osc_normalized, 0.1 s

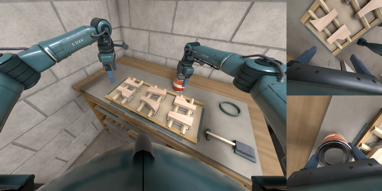R 635 -256 86, 1 0 -100, -99 -17 -1, 85. L 559 162 190, 0 -1 -100, -99 -11 0, 110. Base. Head 0 46. Camera 110 0 484, 69 0 -72, 0 -100 0

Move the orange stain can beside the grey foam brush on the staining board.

[0.000, 0.000, 0.012, 0.000, 0.000, 0.000, -0.37, 0.000, 0.000, 0.000, 0.000, 0.000, 0.000, -1.00, 0.000, 0.000, 0.000, 0.000, 0.000]
